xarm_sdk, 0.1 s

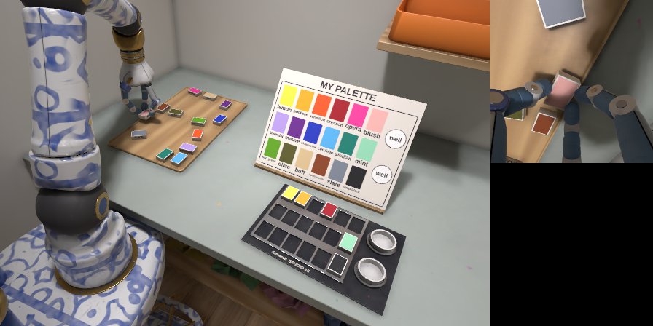R 469 158 42, 1 0 -100, 18 98 0, 22, tips 0 -32 147, 11 6 147, -11 7 148. Base. Camera -199 -407 540, 72 26 -64, 37 -93 4
arm.set_servo_cartesian([468.8, 157.6, 41.6, 179.8, 0.6, 169.5])
arm.set_gripper_position(132)
arm.move_thumb(0.0, -32.0, 146.7)
arm.move_index(10.9, 6.1, 147.3)
arm.move_middle(-10.7, 6.9, 147.8)
base.move(0.0, 0.0, 0.0)

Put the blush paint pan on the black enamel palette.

arm.set_servo_cartesian([461.4, 125.8, 52.4, 179.8, 0.6, 169.0])
arm.set_gripper_position(43)
arm.move_thumb(0.0, -28.8, 146.6)
arm.move_index(9.2, 2.7, 146.0)
arm.move_middle(-10.3, 2.9, 146.6)
